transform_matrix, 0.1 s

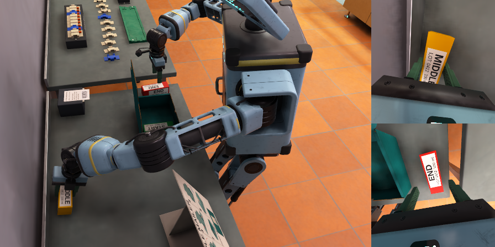R 370 -317 912, -1 1 -100, 38 -92 -1, 75. L 633 341 853, 33 10 -94, -90 -27 -34, 48. Base. Camera 235 967 1876, -1 -71 -71, -100 -4 6
right matrix: 0.924 0.382 -0.007 0.370 0.382 -0.924 0.006 -0.317 -0.004 -0.008 -1.000 0.912; gripper: 0.075
left matrix: 0.285 -0.901 0.327 0.633 -0.958 -0.267 0.101 0.341 -0.004 -0.342 -0.940 0.853; gripper: 0.048
base: 0.000 0.000 0.000

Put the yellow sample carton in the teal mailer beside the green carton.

right matrix: 0.924 0.382 -0.007 0.369 0.382 -0.924 0.006 -0.317 -0.004 -0.008 -1.000 0.912
left matrix: 0.286 -0.900 0.328 0.633 -0.958 -0.267 0.103 0.341 -0.005 -0.344 -0.939 0.877; gripper: 0.046
